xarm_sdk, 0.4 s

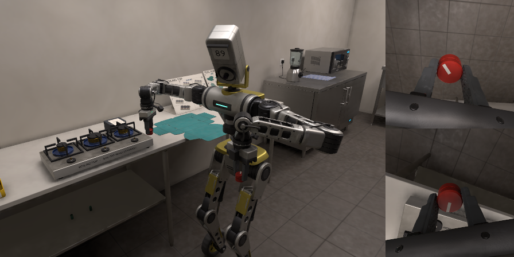R 333 -316 169, 0 0 -100, 84 55 0, 35. L 331 301 170, 0 0 -100, 16 99 0, 35. Base. Camera 1011 831 702, -60 -70 -37, -75 66 -3
right.set_servo_cartesian([332.7, -316.5, 168.9, -180.0, 0.0, 123.3])
right.set_gripper_position(268)
left.set_servo_cartesian([330.8, 300.9, 170.4, 179.9, 0.1, 170.7])
left.set_gripper_position(271)
base.move(0.0, 0.0, 0.0)

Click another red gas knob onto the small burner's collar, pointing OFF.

right.set_servo_cartesian([347.9, -408.7, 164.6, -179.9, 0.1, 117.6])
right.set_gripper_position(0)
left.set_servo_cartesian([330.7, 300.5, 170.7, 179.9, 0.1, 170.7])
left.set_gripper_position(193)
